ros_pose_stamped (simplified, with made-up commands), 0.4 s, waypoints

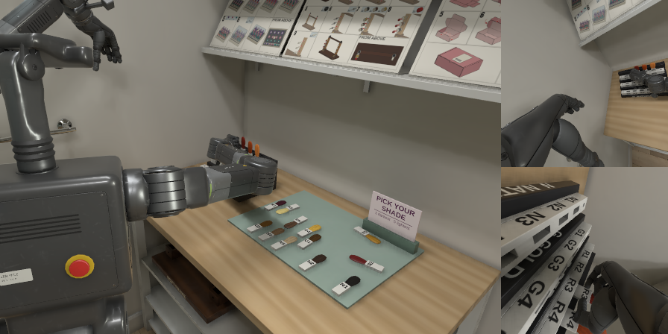R 652 -602 132, 25 -92 -30, 96 27 -2, 10, tips 18 29 107, 18 63 108, 6 45 63, -10 42 56, -22 41 51. L 512 -123 508, 7 -4 -100, -86 50 -8, 96, tips 15 12 123, 21 -106 124, 4 -106 125, -13 -107 122, -28 -104 102. Base. Camera -660 -179 650, 87 -30 -39, -31 -95 3
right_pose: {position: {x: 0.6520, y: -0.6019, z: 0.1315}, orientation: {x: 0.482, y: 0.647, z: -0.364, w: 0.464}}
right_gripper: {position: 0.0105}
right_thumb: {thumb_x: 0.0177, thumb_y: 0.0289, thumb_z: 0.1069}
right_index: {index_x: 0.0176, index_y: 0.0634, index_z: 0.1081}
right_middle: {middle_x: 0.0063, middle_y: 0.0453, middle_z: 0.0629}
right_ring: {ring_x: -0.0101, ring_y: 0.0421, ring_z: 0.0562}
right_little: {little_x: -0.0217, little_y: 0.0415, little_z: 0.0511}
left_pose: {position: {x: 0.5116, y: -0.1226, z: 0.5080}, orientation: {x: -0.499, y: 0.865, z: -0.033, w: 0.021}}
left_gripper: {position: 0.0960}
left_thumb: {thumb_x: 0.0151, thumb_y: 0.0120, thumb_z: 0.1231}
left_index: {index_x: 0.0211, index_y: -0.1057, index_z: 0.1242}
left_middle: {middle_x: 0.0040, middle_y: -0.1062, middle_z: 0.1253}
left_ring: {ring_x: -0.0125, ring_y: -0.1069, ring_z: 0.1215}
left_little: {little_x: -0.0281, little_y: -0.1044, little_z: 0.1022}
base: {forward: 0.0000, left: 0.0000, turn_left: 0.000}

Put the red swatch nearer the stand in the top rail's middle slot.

right_pose: {position: {x: 0.6516, y: -0.6016, z: 0.1247}, orientation: {x: 0.488, y: 0.652, z: -0.359, w: 0.456}}
right_gripper: {position: 0.0093}
right_index: {index_x: 0.0176, index_y: 0.0635, index_z: 0.1082}
right_middle: {middle_x: 0.0063, middle_y: 0.0445, middle_z: 0.0626}
right_ring: {ring_x: -0.0100, ring_y: 0.0415, ring_z: 0.0560}
right_little: {little_x: -0.0210, little_y: 0.0406, little_z: 0.0518}
left_pose: {position: {x: 0.5115, y: -0.1230, z: 0.5080}, orientation: {x: -0.499, y: 0.866, z: -0.033, w: 0.021}}
base: {forward: 0.0000, left: 0.0001, turn_left: 0.000}
